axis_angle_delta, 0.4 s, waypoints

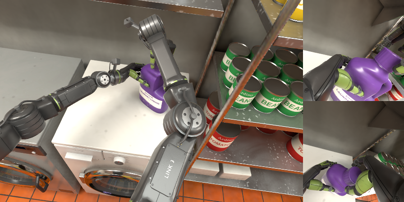R 687 -236 274, -1 1 -100, 90 -44 -2, 67, tips 15 6 124, 24 88 126, 6 88 126, -9 40 60, -21 39 55. L 703 -199 162, 5 -92 -38, -100 -6 0, 96, tips 15 6 125, 21 -108 123, 4 -104 125, -13 -104 122, -28 -99 105. Camera 54 -237 791, 63 1 -78, 11 -99 8

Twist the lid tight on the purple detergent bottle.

right position: -0.1 0.0 0.1; rotation: 0.00 -0.01 1.00 36.9; gripper: 5.7; thumb: 0.0 0.5 0.0; index: 0.0 -0.5 0.0; middle: 0.0 -0.6 0.0; ring: 0.0 0.0 0.6; little: 0.0 0.0 0.4
left position: 0.0 -0.1 0.0; rotation: 0.14 -0.01 0.99 0.1; gripper: 8.1; thumb: 0.1 -0.8 0.2; index: 0.0 0.3 0.1; middle: 0.0 0.3 0.1; ring: 0.0 0.0 0.0; little: 0.0 -0.1 0.0
